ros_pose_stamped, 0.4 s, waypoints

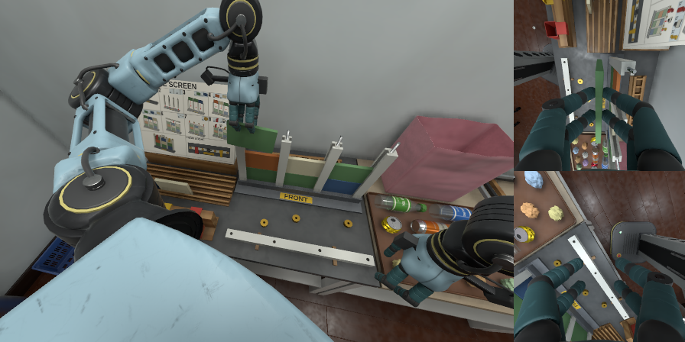R 347 -125 238, 0 -1 -100, -100 0 0, 42, tips 18 -29 131, 19 29 131, -19 29 131, -19 -29 131. L 380 316 366, -1 0 -100, 87 50 -1, 5, tips 19 10 130, 19 -11 130, -19 -12 130, -19 10 130. Base. Head 41 52. Camera 111 49 663, 46 40 -79, 65 -76 0
right_pose: {position: {x: 0.3466, y: -0.1249, z: 0.2378}, orientation: {x: 0.709, y: -0.705, z: 0.002, w: 0.002}}
right_gripper: {position: 0.0424}
right_thumb: {thumb_x: 0.0185, thumb_y: -0.0292, thumb_z: 0.1310}
right_index: {index_x: 0.0186, index_y: 0.0294, index_z: 0.1308}
right_middle: {middle_x: -0.0186, middle_y: 0.0294, middle_z: 0.1312}
right_ring: {ring_x: -0.0186, ring_y: -0.0290, ring_z: 0.1310}
left_pose: {position: {x: 0.3797, y: 0.3162, z: 0.3659}, orientation: {x: -0.502, y: -0.865, z: 0.002, w: 0.007}}
left_gripper: {position: 0.0051}
left_thumb: {thumb_x: 0.0185, thumb_y: 0.0101, thumb_z: 0.1302}
left_index: {index_x: 0.0186, index_y: -0.0112, index_z: 0.1302}
left_middle: {middle_x: -0.0186, middle_y: -0.0117, middle_z: 0.1298}
left_ring: {ring_x: -0.0186, ring_y: 0.0099, ring_z: 0.1300}
base: {forward: 0.0000, left: 0.0000, turn_left: 0.000}
head: {pan: 0.707, tilt: 0.913}

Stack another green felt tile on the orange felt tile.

right_pose: {position: {x: 0.3464, y: -0.1248, z: 0.2379}, orientation: {x: 0.709, y: -0.706, z: 0.002, w: 0.001}}
right_thumb: {thumb_x: 0.0185, thumb_y: -0.0293, thumb_z: 0.1310}
right_index: {index_x: 0.0186, index_y: 0.0294, index_z: 0.1305}
right_middle: {middle_x: -0.0186, middle_y: 0.0292, middle_z: 0.1309}
right_ring: {ring_x: -0.0186, ring_y: -0.0300, ring_z: 0.1307}
left_pose: {position: {x: 0.4414, y: 0.3266, z: 0.3645}, orientation: {x: -0.502, y: -0.865, z: 0.002, w: 0.003}}
left_gripper: {position: 0.0000}
left_thumb: {thumb_x: 0.0185, thumb_y: 0.0032, thumb_z: 0.1273}
left_index: {index_x: 0.0186, index_y: 0.0000, index_z: 0.1254}
left_middle: {middle_x: -0.0186, middle_y: -0.0024, middle_z: 0.1260}
left_ring: {ring_x: -0.0186, ring_y: 0.0018, ring_z: 0.1269}
base: {forward: 0.0000, left: 0.0001, turn_left: 0.000}
